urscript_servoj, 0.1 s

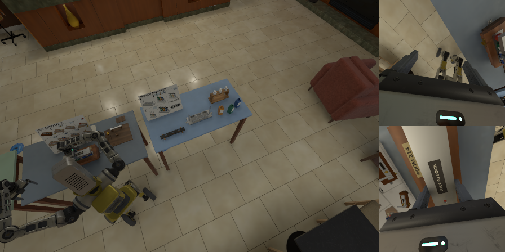R joints 109 15 -106 76 -69 85 -3, 499 -49 152, -1 0 -100, -87 49 1, 58. L joints 150 50 -124 91 125 -105 46, 400 300 335, 0 0 -100, 20 -98 0, 110. Torso joints 394. Base. Camera -641 -262 1642, 30 -38 -87, -79 -61 -1
servoj([1.9096, 0.2589, -1.8502, 1.3178, -1.1997, 1.4807, -0.0585]) # right
rq_move(121) # right
servoj([2.6104, 0.8772, -2.1610, 1.5870, 2.1786, -1.8332, 0.7982]) # left
rq_move(0) # left
set_torso([0.394])
set_base([0.000, 0.000, 0.0000])

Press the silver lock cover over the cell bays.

servoj([1.9103, 0.2614, -1.8503, 1.3212, -1.2013, 1.4797, -0.0583]) # right
rq_move(145) # right
set_base([0.000, 0.000, 0.0001])
